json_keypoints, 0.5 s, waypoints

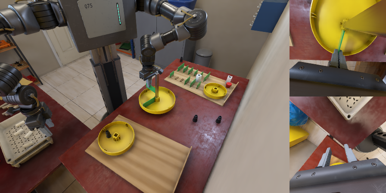R 382 -424 150, 0 0 -100, -97 22 0, 42. L 299 149 99, 0 1 -100, 19 -98 0, 2. Base. Camera 938 -217 679, -65 34 -68, 50 87 -5
{"right": {"points": [382.1, -424.0, 269.7, 412.5, -430.6, 149.7, 352.4, -416.8, 149.6]}, "left": {"points": [299.0, 148.4, 219.4, 301.3, 138.3, 99.3, 297.2, 159.7, 99.4]}, "base": [0.0, 0.0, 0.000]}

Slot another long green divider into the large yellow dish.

{"right": {"points": [382.0, -423.3, 270.1, 412.4, -429.9, 150.2, 352.3, -416.2, 150.0]}, "left": {"points": [300.0, 143.9, 213.9, 301.9, 134.2, 93.9, 298.9, 154.0, 93.9]}}
